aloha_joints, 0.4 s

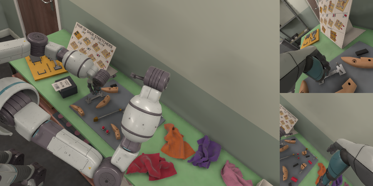R joints 19 71 54 108 79 -105 2, 465 -672 459, 0 0 -100, 100 0 0, 119, tips 21 -14 152, 30 130 154, 6 130 155. L joints 100 -6 -98 82 -112 112 -21, 610 -221 65, -3 -8 -100, -32 -94 8, 0, tips 21 -53 150, 32 -63 153, 8 -64 150. Torso joints 483. Base. Camera -287 -864 1303, 64 23 -74, 46 -88 13
[1.753, -0.097, -1.709, 1.438, -1.959, 1.959, -0.361, 0.00, 0.021, -0.053, 0.150, 0.032, -0.063, 0.153, 0.008, -0.064, 0.150, 0.324, 1.236, 0.941, 1.880, 1.386, -1.829, 0.037, 1.00, 0.021, -0.014, 0.152, 0.030, 0.130, 0.154, 0.006, 0.130, 0.155, 0.483, 0.000, 0.000, 0.000]

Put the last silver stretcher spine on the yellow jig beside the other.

[1.727, -0.045, -1.661, 1.471, -1.945, 1.902, -0.325, 0.00, 0.021, -0.050, 0.153, 0.034, -0.064, 0.155, 0.009, -0.064, 0.154, 0.324, 1.235, 0.941, 1.878, 1.385, -1.829, 0.035, 1.00, 0.021, -0.014, 0.152, 0.030, 0.130, 0.154, 0.006, 0.130, 0.155, 0.483, 0.000, 0.000, 0.000]
